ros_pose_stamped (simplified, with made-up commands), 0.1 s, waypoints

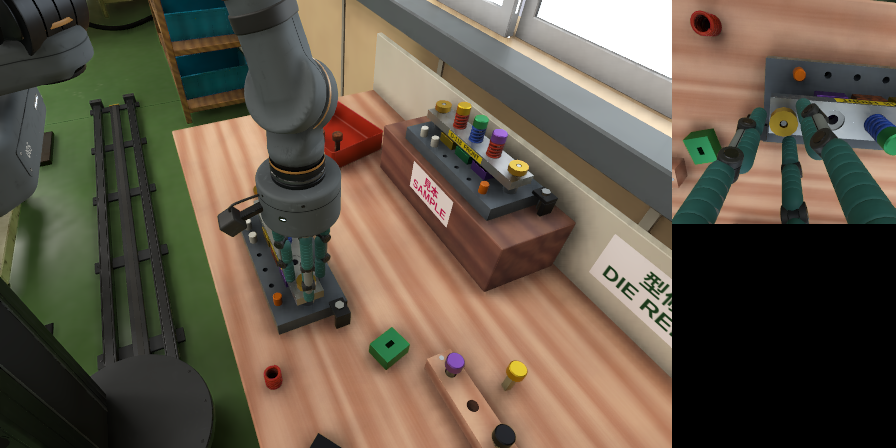R 451 -199 82, 0 0 -100, -74 68 0, 38. Base. Camera 336 -571 580, 28 65 -70, 92 -39 1
pose: {position: {x: 0.4511, y: -0.1994, z: 0.0821}, orientation: {x: -0.402, y: 0.916, z: -0.002, w: 0.001}}
gripper: {position: 0.0375}
base: {forward: 0.0000, left: 0.0000, turn_left: 0.000}

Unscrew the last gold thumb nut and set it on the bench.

pose: {position: {x: 0.4513, y: -0.1996, z: 0.0817}, orientation: {x: -0.063, y: 0.998, z: -0.002, w: 0.000}}
base: {forward: 0.0000, left: 0.0001, turn_left: 0.000}
